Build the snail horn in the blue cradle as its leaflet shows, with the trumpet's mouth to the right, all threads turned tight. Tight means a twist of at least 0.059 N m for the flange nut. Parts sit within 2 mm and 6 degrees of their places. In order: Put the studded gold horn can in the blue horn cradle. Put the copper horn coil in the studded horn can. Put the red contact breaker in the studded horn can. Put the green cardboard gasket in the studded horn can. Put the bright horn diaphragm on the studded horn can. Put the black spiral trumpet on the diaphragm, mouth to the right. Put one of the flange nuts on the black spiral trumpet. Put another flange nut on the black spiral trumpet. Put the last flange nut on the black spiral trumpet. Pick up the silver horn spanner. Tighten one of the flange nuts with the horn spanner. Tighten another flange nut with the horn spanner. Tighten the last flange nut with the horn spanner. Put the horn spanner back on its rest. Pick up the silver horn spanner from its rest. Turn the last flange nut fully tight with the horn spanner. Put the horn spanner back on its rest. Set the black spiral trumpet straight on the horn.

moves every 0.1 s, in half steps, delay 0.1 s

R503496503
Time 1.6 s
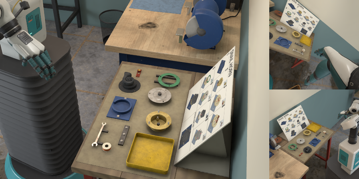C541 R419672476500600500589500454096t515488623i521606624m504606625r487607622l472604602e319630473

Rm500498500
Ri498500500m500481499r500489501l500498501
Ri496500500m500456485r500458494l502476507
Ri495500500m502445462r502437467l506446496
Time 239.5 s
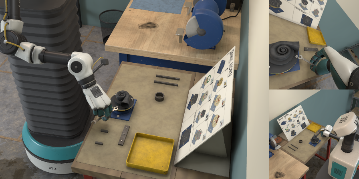C541 R469739487503600500565499424003t515536624i524554626m505555625r490543556l478542551e377688539

R497498525500532500500
R485498537500564500500
R480498544500584500500
R482496549500590500500t503510497m500494497
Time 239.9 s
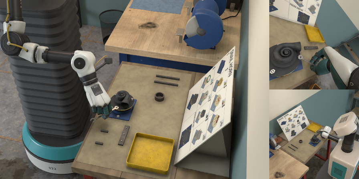C541 R468739491502600500550499413003t514537624i524554626m505556625r490543556l478542551e379692544

R492496551500590500500
R499496551500592500500
R509498551499592502500
R515498549501586503500
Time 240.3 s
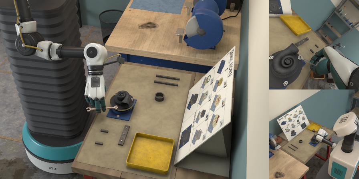C541 R465739499503600498494499400003t514537624i524554626m506556625r490543556l478542551e391699557

R514496536502558501500
R510496519500526500500
R504498506500506500500
hold
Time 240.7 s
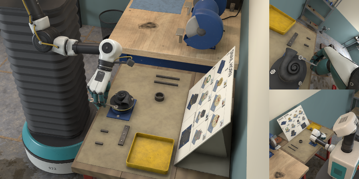C541 R466739505501600497455498411003t514537624i524555626m506556625r490543556l478542551e405699564

hold
R500498494500482500500
R499498487500468500500
R496498488500470500500
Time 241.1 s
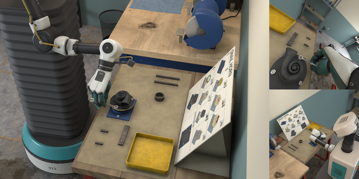C541 R466739505501600498460498409003t514537624i524555626m506556625r490543556l478542551e402700563

R496498494
R492498499
R488496502
R484494502
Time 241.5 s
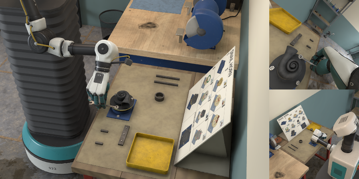C541 R466739503501600498469498405003t515537624i524555626m506555625r490543556l478542551e400700562

R481492503
R480490503
R482490501
R488494502
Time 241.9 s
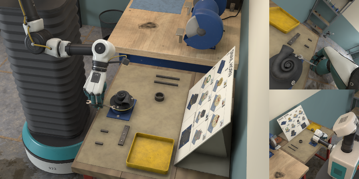C541 R462738503501600498469498405003t515537624i524555626m506555625r490543556l478542551e396700561

R495496502
hold
hold
hold
hold
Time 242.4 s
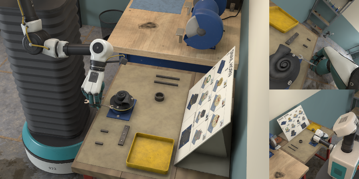C541 R461738503501600498469498405003t515537624i524555626m506555625r490543556l478542551e395700561

hold
hold
hold
hold
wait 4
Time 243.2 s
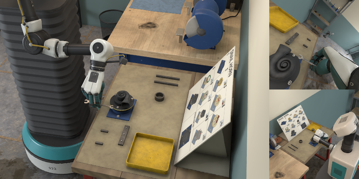C541 R461738503501600498469498405003t515537624i524555626m506555625r490543556l478542551e395700561

hold
hold
R497472514501480498500
R494450526501460498500
R490446535499448497500
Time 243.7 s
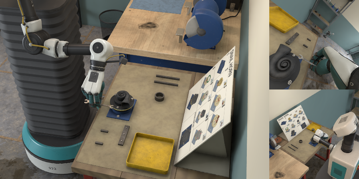C541 R461737504501600498472499404003t515537624i524555626m506555625r490543556l478542551e394700560

R491466537499448497500
R492510536501450496500
R494544530501454496500
R496546520501470498500
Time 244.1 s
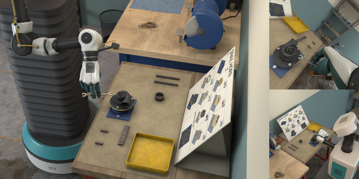C541 R460731510504600499505499400003t515537624i524555626m506555625r490543556l478542551e381701559

hold
Rt500509497i499493498m500495498
hold
hold
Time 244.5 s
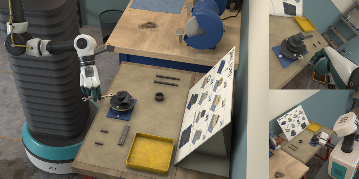C541 R459737512505600500518499402003t515537624i524554626m506555625r490543556l478542551e376702560

R507500503501500503500
R511502504
R513500505t502511497i498495498
hold
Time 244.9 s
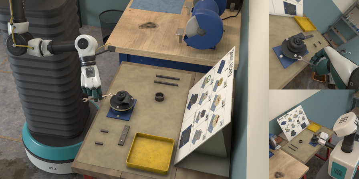C541 R460738513504600500518500402003t514536624i524553626m506555625r490543556l478542551e377702561

hold
hold
R500498500499504502500
R502498501499506502500
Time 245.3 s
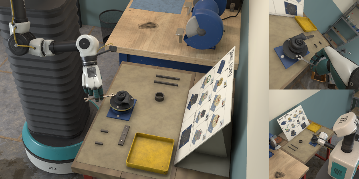C541 R461738513503600500518500402003t514536624i524554626m506555625r490543556l478542551e379702561

R507498503499506502500
R510496506
R514496508
R513496512500508500500
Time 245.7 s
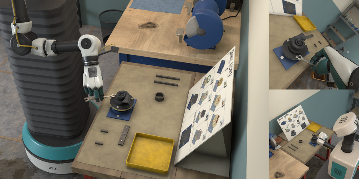C541 R462738513502600500515500401003t514536624i524554626m506555625r490543556l478542551e381703563

R508498529500542500500
R503496546500580500500
R508498559500606500500
R514496557500606500500
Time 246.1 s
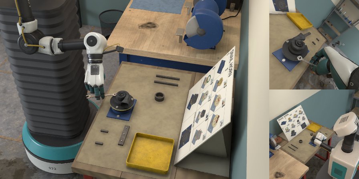C541 R463738517503600500491500400003t514536624i524554626m506555625r490543556l478542551e390705570

R503496540500570500500
R486496514499520502500
R469498475499456502500
R469498444500408500500
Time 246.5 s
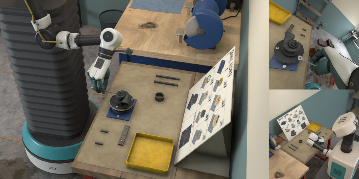C541 R463738524502600498449499414003t514536624i524554626m506555625r490543556l478542551e399704576

R482496426500380500500
R502494425498374499500
R520494439498388499500
R528494457499410497500
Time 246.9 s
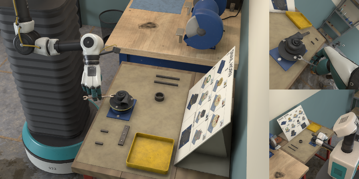C541 R460738511502600500521500402003t514536624i524554626m506555625r490543556l478542551e376700557

R524494477501446498500
hold
hold
hold
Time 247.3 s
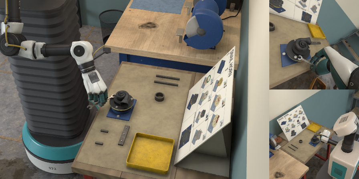C541 R464738506502600501551500414003t514536624i524554626m506555625r490543556l478542551e373696550

hold
Rt503511497
hold
hold
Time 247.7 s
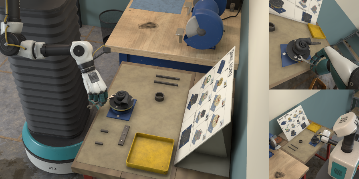C541 R464738506502600501551500414003t515536624i524554626m506555625r490543556l478542551e373696550

R503496503497496501500
R505496504497492503500
R509496506
R510496508
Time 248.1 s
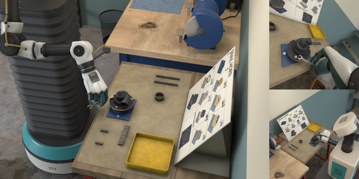C541 R464738506502600500553499415003t515536625i524554626m506555625r490543556l478542551e373696550

R510496513
R508496516500506500500
R497498529500538500500
R485498542500574500500
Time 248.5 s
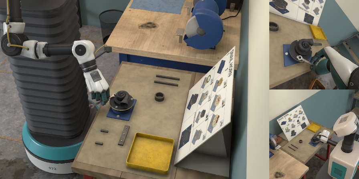C541 R466738508501600500553499415003t515536625i524554626m506555625r490543556l478542551e375698552

R483498553500600500500
R490496556500608500500
R501498556501608503500
R506498554501602503500
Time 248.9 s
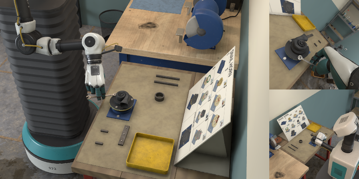C541 R463738518502600500492500400003t515536625i524554626m506555625r490543556l478542551e393705572

R497496535499566502500
R482496512499520502500
R473498472499456502500
R476498443500406500500
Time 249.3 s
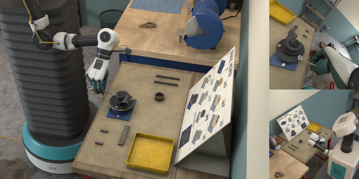C541 R462738523500600499459500409003t515536625i524554626m506555625r490543556l478542551e396705574

R492496423500380500500
R511494425500374500500
R528494440500388500500
R535494460499408497500
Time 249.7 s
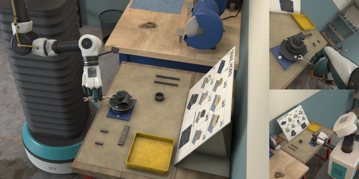C541 R461738509500600500532500405003t515536625i524554626m506555625r490543556l478542551e376699554

R527494481499446497500
R513494494499476497500
Rt501511496
hold
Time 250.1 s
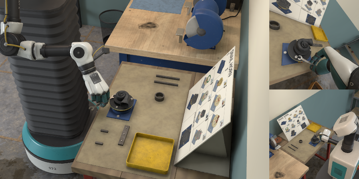C541 R465738505500600500560500420003t515536625i524554626m506555625r490543556l478542551e373695548

hold
R502498501503496497500
R503498499504492495500
R504498501
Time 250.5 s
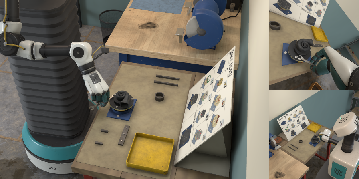C541 R465738505501600500561500421003t515536624i524554626m506555625r490543556l478542551e372694547

R506496507
R509496515
R508496518500506500500
R496498526500534500500
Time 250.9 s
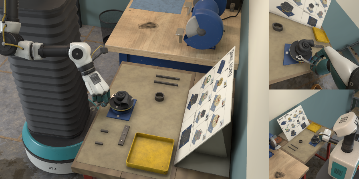C541 R466738506503600502563500422003t515536624i524554626m506555625r490543556l478542551e372695548

R481498536500568500500
R478498545500590500500
R482496551500598500500
R492498553500598500500
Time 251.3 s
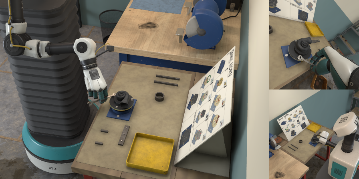C541 R464738511504600501533500405003t515536624i524554626m506555625r490543556l478542551e377701558

R500498554501598503500
R509498553501598503500
R513498548501592503500
R501496535499560502500
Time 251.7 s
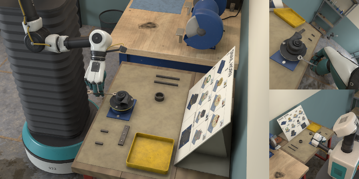C541 R463738521504600499470500405003t514536624i524554626m506555625r490543556l478542551e395705574

R484496513499516502500
R469498477500456500500
R469498442500408500500
R483496424500380500500
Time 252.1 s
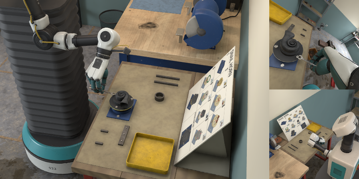C541 R462738524503600498455500411003t515536624i524554626m506555625r490543556l478542551e398705576

R503494424498374499500
R521494437498388499500
R529494456498410499500
R523494479501446498500
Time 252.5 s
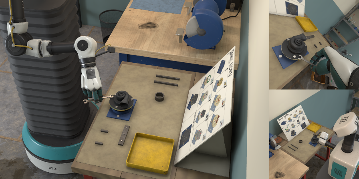C541 R461738510503600501530500405003t515536624i524554626m506555625r490543556l478542551e375700556

hold
R504496501
hold
hold
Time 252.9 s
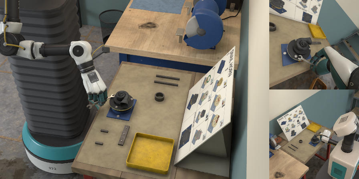C541 R464738507503600502551500414003t515536624i524554626m506555625r490543556l478542551e372695549

hold
hold
hold
hold
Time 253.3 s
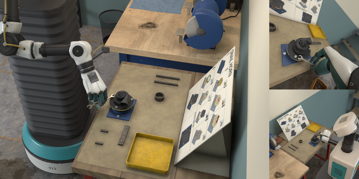C541 R464738507503600502551500414003t515536624i524554626m506555625r490543556l478542551e371695549

hold
R504496501497496501500
R507498503497492503500
R509498506497494503500
R509498510
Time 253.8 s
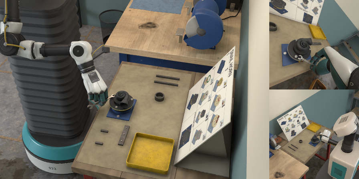C541 R465738507502600500554499416003t515536624i524554626m506555625r490543556l478542551e373696550

R510498513
R508498516500506500500
R498496527500538500500
R485496542500574500500
